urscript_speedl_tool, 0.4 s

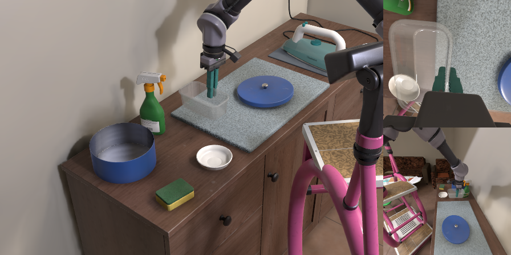R 27 946 1482, -6 100 -6, 66 9 74, 6. Camera 1079, -2 59 81, 100 4 0

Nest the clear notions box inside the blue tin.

speedl(in_tool([-0.103, -0.188, -0.033, 0.00, 0.00, 0.11]), a=5)
rq_move(255)
